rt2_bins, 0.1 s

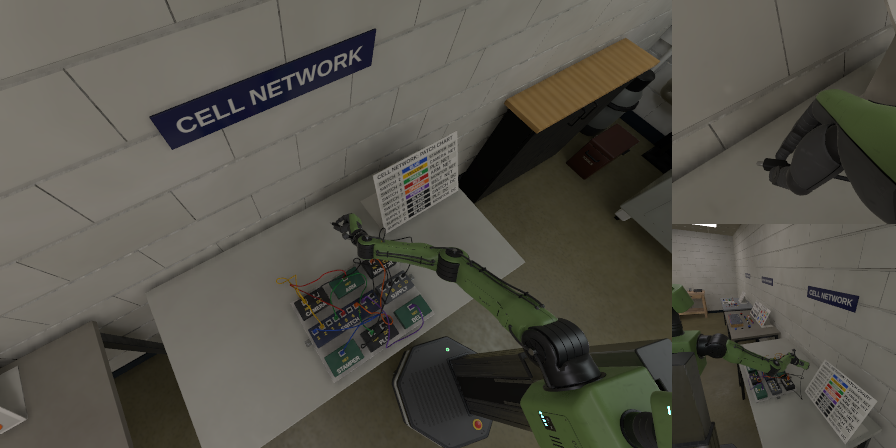R 404 -771 945, 55 -42 -72, -60 -80 0, 2, tips 15 33 124, 17 56 125, 7 45 66, -10 42 58. Base. Camera 584 -256 2116, -13 -40 -91, -96 27 2

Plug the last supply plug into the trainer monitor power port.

0 128 128 136 128 128 128 254 128 128 128 128 128 128 128 128 128 128 128 128 128 128 128
